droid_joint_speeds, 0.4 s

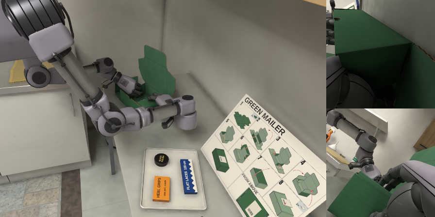R joints 17 10 73 89 -95 -91, 452 -107 77, -3 67 -74, -4 74 67, 53, tips 14 30 125, 25 96 125, 5 99 130, -12 43 55, -28 40 51. L joints -8 -10 101 38 -52 -124, 484 110 24, 79 4 -62, -5 100 0, 0, tips 16 -38 124, 21 -52 125, 5 -50 125, -12 -43 55, -28 -40 51. Torso joints 596. Base. Camera -20 -855 722, 46 66 -59, 85 -53 7

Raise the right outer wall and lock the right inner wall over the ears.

[0.01, 0.00, -0.01, -0.01, 0.00, 0.00, 0.73, -0.003, -0.020, -0.005, -0.002, -0.027, -0.003, 0.000, -0.027, -0.003, 0.000, 0.000, 0.000, 0.000, 0.000, 0.000, 0.00, 0.00, 0.00, 0.00, 0.00, 0.00, 1.00, 0.000, 0.000, 0.000, 0.000, 0.000, 0.000, 0.000, 0.000, 0.000, 0.000, 0.000, 0.000, 0.000, 0.000, 0.000, 0.000, 0.000, 0.000, 0.000]
